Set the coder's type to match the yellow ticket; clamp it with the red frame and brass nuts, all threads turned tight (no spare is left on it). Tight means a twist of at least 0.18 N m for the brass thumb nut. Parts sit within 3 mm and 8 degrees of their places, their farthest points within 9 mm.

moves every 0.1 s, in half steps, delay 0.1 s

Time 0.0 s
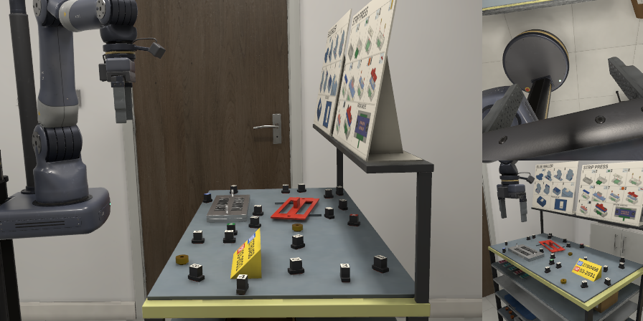C509 R436517508500600499511499401110e381444571

hold
B502496500
B507486500
B513473500
B519461500
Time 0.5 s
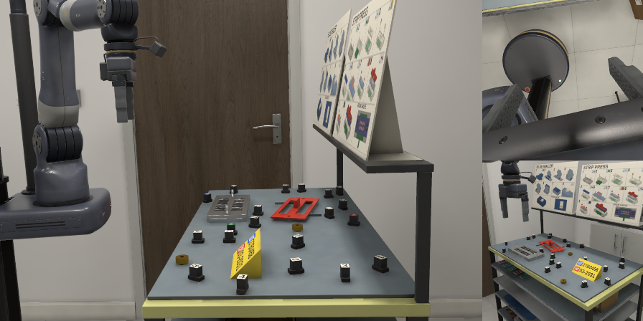C509 R438516505501600499511499401110e382444569

B524452500
B526448500
B525448500
B523452500
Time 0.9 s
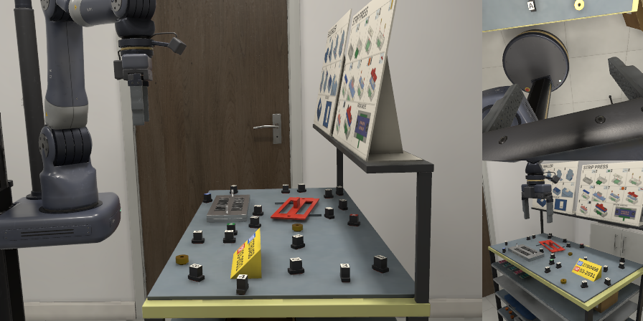C509 R451517485500600499511499401110e394444550

B520459499
B515470499
B508483500
hold
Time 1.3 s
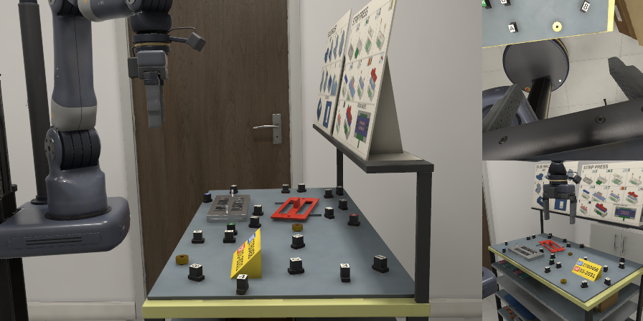C509 R461517469500600500511500401110e405444533

hold
hold
hold
hold
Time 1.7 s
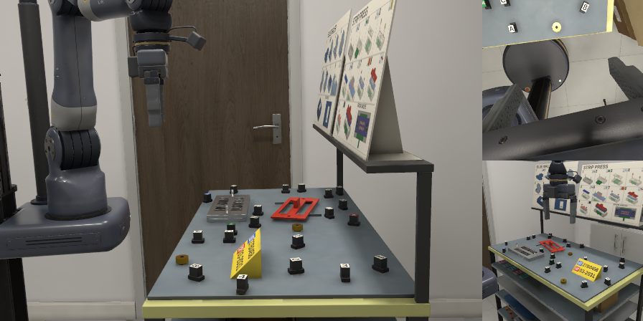C509 R460517470500600499511499401110e405444532

hold
hold
R500502500
R500510500e500510500
R500522500e500524500
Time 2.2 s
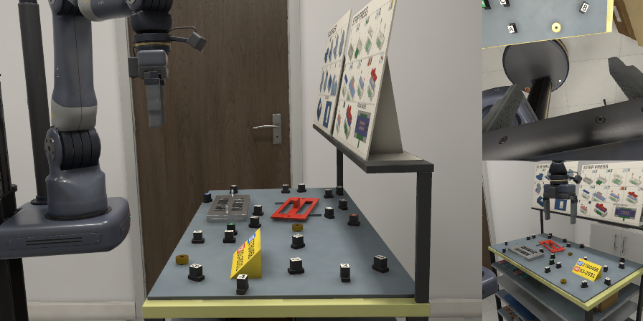C509 R460517470500600499511499401110e405444532

R499534502e500536500
R499544502e500540500
R500552500e501542498
R500546500e501542498
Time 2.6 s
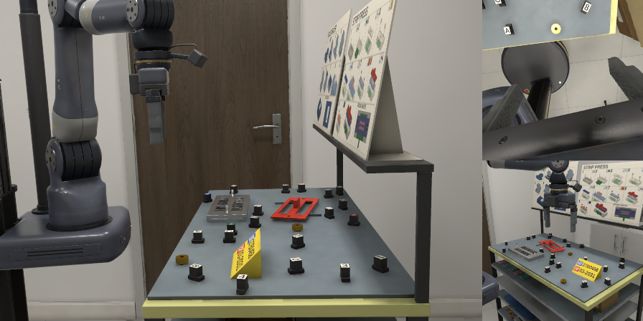C509 R460526470500600499511499401110e405451532

R500542500e500542500
R499540502e500542500
R499542502e500542500
R500542500e500542500
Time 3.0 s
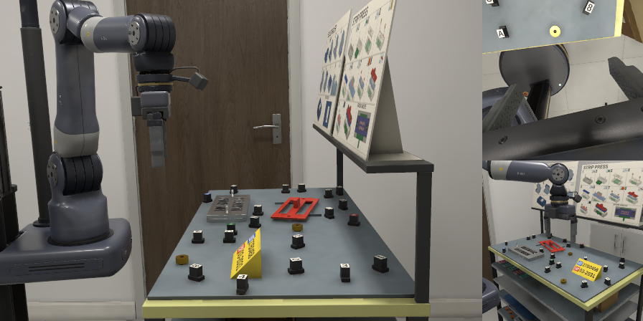C509 R460536470500600499511499401110e405460532

R500540500e500542500
R500540500e500542500
R500538500e499542502
R498538499e500542500
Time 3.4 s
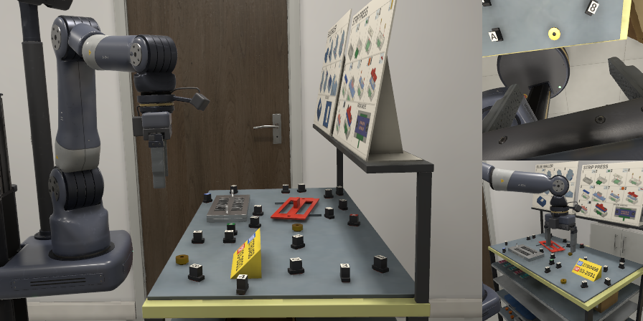C509 R461545470500600499511499401110e405469532

R497542501e500542500
R499540502e500540500
R500538500e500540500
R500530500e499540502
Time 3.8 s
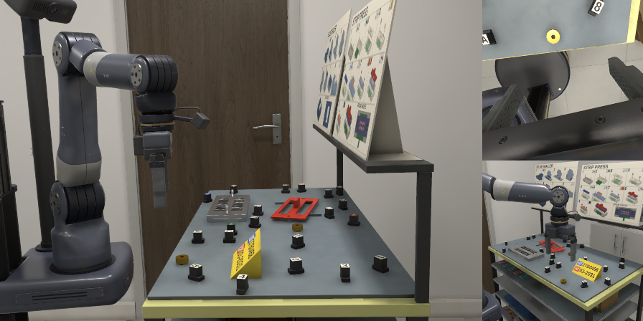C509 R460553470500600499511499401110e405478532

R500518500e499530502
hold
hold
hold
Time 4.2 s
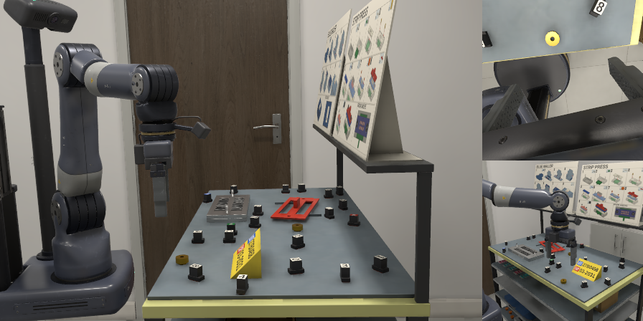C509 R460557470500600499511499401110e405485532

hold
hold
R507498492500486500460
R517498482500472500460
R528508470500456500460
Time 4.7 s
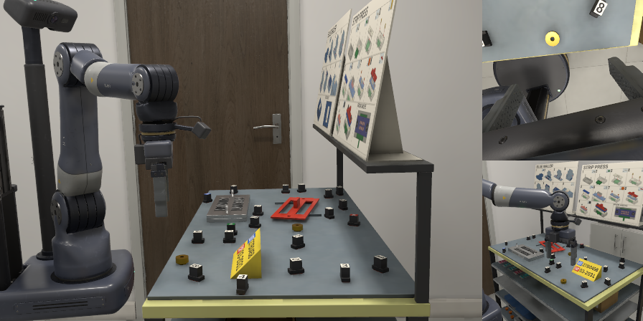C509 R461556469500600499515499401109e406484532

R535522462500444500460
R537534457500436500460
R537542457498436499460
R537548458498440499460
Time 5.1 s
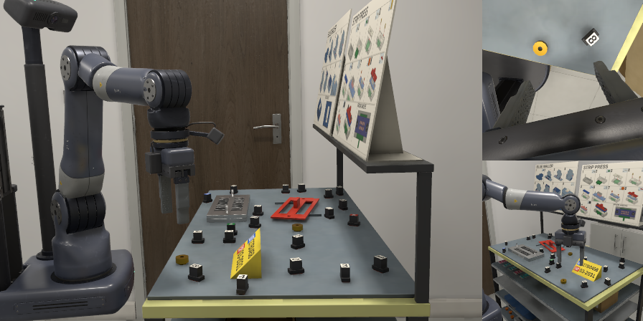C509 R468560461500600500552500415073e413488524

R533548465500446500467
R522544476500462500500
R511534488499480497500
R502518496499492497500
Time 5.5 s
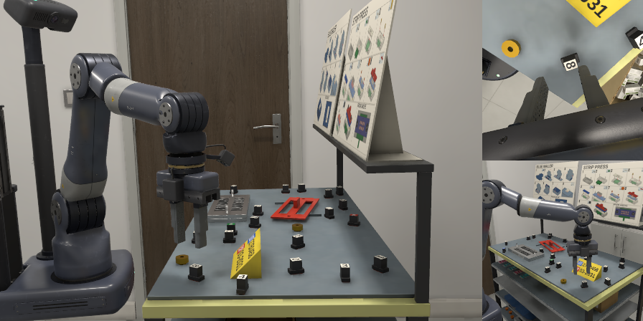C509 R475571454500600500580500441037e420492515

hold
R500498500
hold
R500500500
R505504496
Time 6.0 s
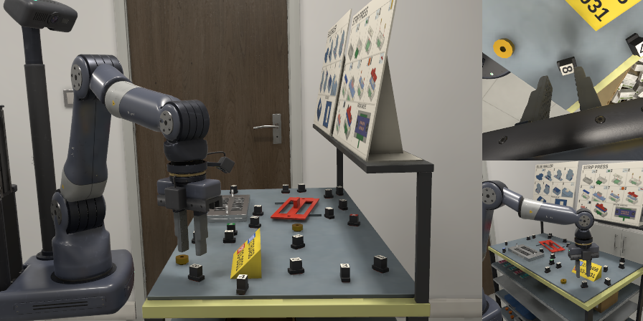C509 R475573453501600500583499444031e421493515

R508510493499500502500
R507524495
R503536499
R499536502
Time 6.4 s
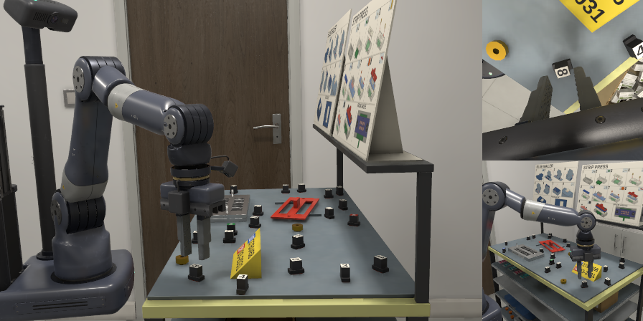C509 R477576452500600499583499444031e423494513

R499526502
R499514502
hold
hold
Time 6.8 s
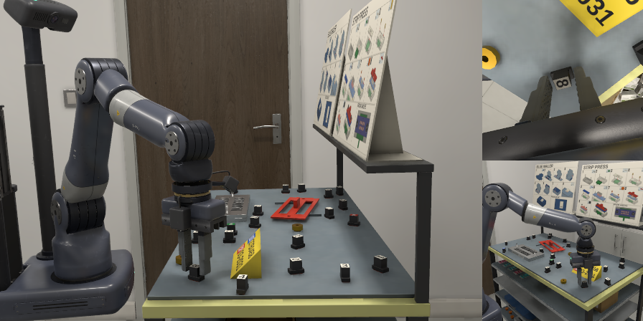C509 R477582452500600499583499444031e424495512

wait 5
R497498501500500500479
hold
hold
hold
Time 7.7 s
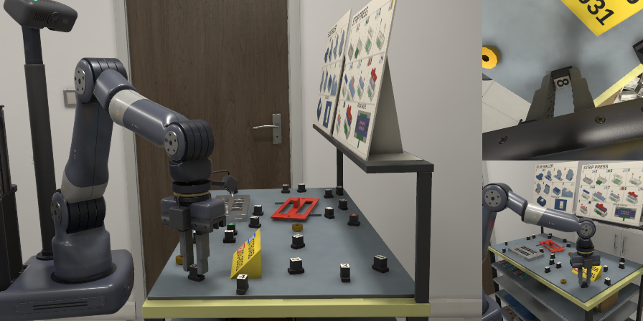C509 R477582452500600499583499444022e424495512

hold
hold
R501490507
R503470520500498500500
R506452542500494500500
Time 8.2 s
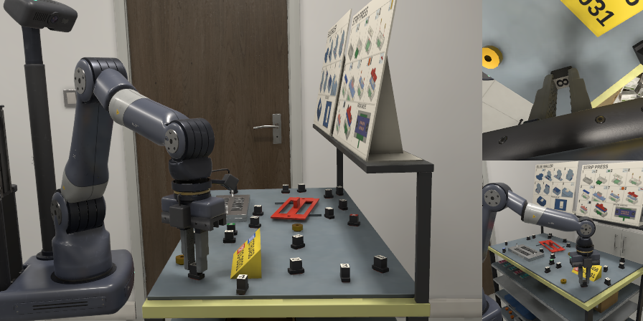C509 R477580453500600499583499444018e423495512

R510448565500490500500
R512458582500488500500
R515472597500486500500
R516484604502484501500
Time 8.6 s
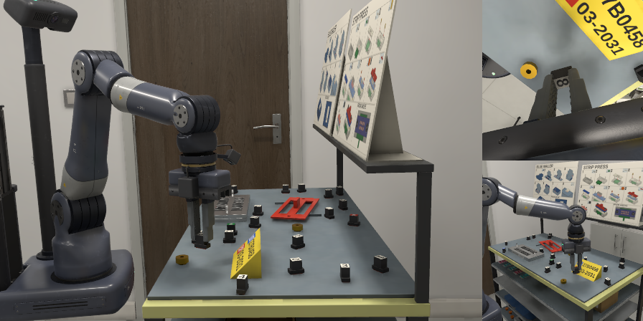C509 R479570468500600499587499450018e419490522

R515486606503484499500
R516486604503484499500
R516484604500484500500
R516484604500484500500
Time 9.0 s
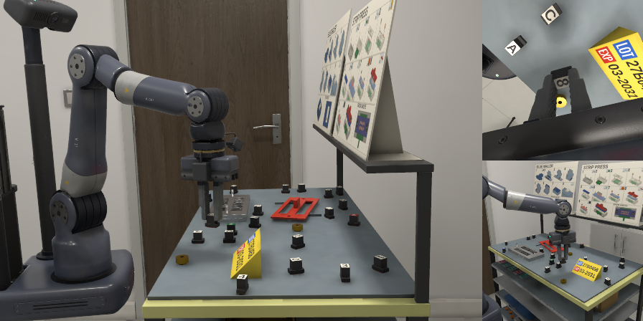C509 R483568491500600499592499461018e414486532

R516486604503484499500
R517490605503484499500
R517492605500484500500
R517494605500484500500
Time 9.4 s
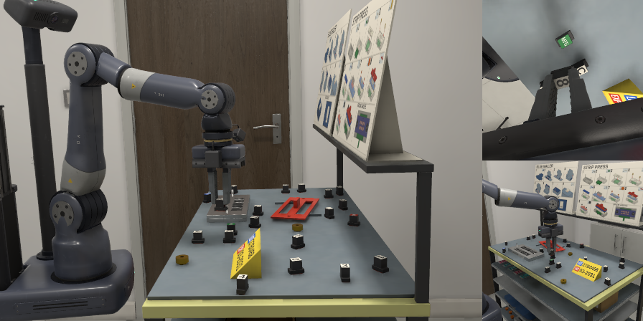C509 R487565514501600499596499473018e410484540

R516498604502484501500
R517504605502484501500
R517506605501484498500
R516510600501486498500
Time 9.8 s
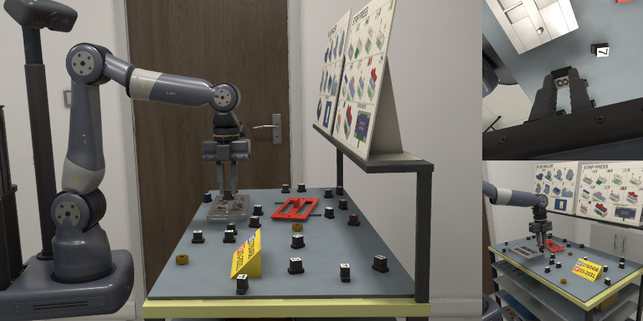C509 R490565537500600499599500485018e409484544

R515516593502488501500
R513522569502490501500
R507526541
R502522517501496498500
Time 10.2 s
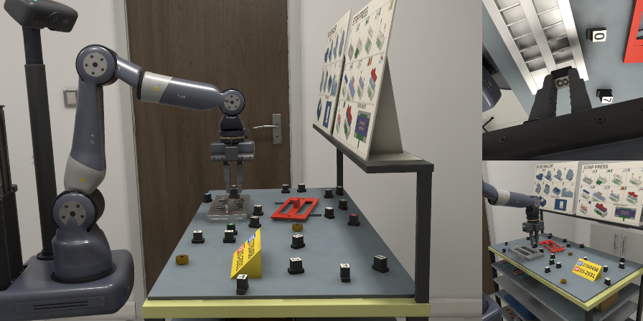C509 R493569555500600499600500493018e413485548

R502510505
hold
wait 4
R499500497
hold
